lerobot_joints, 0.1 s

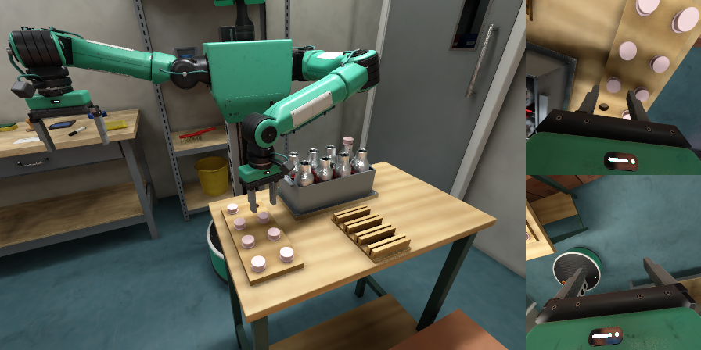R joints 5 105 -1 110 105 -89 19, 440 -536 257, 0 0 -100, 0 -100 0, 110. L joints 92 0 -106 76 -84 75 -92, 593 -107 73, 0 0 -100, 25 -97 0, 52. Torso joints 585. Base. Camera 1134 -253 466, -85 23 -48, 28 96 -4
{"right_j1.pos": 5.3, "right_j2.pos": 105.0, "right_j3.pos": -1.0, "right_j4.pos": 110.1, "right_j5.pos": 105.5, "right_j6.pos": -89.0, "right_j7.pos": 19.2, "right_grip.pos": 100, "left_j1.pos": 92.5, "left_j2.pos": 0.5, "left_j3.pos": -106.2, "left_j4.pos": 75.5, "left_j5.pos": -83.8, "left_j6.pos": 74.8, "left_j7.pos": -91.7, "left_grip.pos": 47, "t1.pos": 584.6, "forward.pos": 0.0, "left.pos": 0.0, "turn_left.pos": 0.0}

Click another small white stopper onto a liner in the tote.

{"right_j1.pos": 5.2, "right_j2.pos": 105.0, "right_j3.pos": -0.9, "right_j4.pos": 110.0, "right_j5.pos": 105.5, "right_j6.pos": -88.9, "right_j7.pos": 19.1, "right_grip.pos": 100, "left_j1.pos": 91.3, "left_j2.pos": 0.1, "left_j3.pos": -107.2, "left_j4.pos": 74.8, "left_j5.pos": -84.4, "left_j6.pos": 73.6, "left_j7.pos": -91.8, "left_grip.pos": 47, "t1.pos": 584.5, "forward.pos": 0.0, "left.pos": 0.0, "turn_left.pos": 0.0}
